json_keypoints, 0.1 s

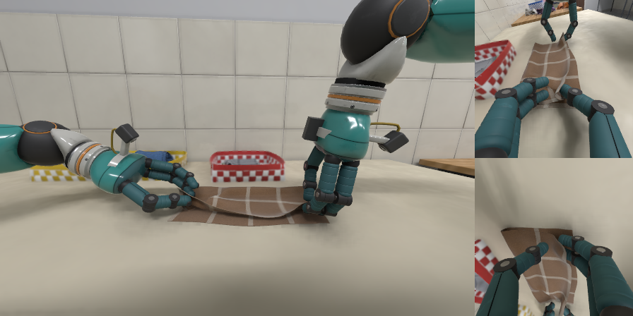R 427 -144 807, 21 11 -97, -97 14 -20, 15, tips 0 -17 145, 12 15 146, -12 16 147. L 459 75 809, 0 -92 -39, -97 9 -22, 15, tips 0 17 145, 12 -16 146, -12 -15 146. Base. Head -3 12. Camera 185 -5 932, 98 -5 -21, -5 -100 0
{"right": {"points": [401.2, -158.1, 923.7, 443.7, -146.9, 810.6, 409.6, -141.8, 803.8], "thumb": [0.0, -16.8, 145.3], "index": [11.5, 15.1, 146.4], "middle": [-11.5, 15.7, 146.7]}, "left": {"points": [458.6, 185.9, 856.1, 441.7, 77.1, 805.2, 476.0, 73.8, 813.0], "thumb": [0.0, 17.0, 145.5], "index": [11.5, -15.7, 146.5], "middle": [-11.5, -15.3, 146.5]}, "base": [0.0, 0.0, 0.000], "head": [-0.051, 0.210]}

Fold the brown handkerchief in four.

{"right": {"points": [398.5, -157.9, 923.4, 439.2, -146.6, 809.8, 405.6, -141.6, 803.5], "thumb": [0.0, -16.5, 145.2], "index": [11.5, 15.9, 146.9], "middle": [-11.5, 15.5, 146.8]}, "left": {"points": [454.2, 186.7, 857.0, 436.8, 78.3, 805.4, 470.4, 75.1, 812.5], "thumb": [0.0, 16.5, 145.4], "index": [11.5, -15.6, 146.5], "middle": [-11.5, -15.0, 146.5]}, "base": [0.1, 0.1, 0.000]}
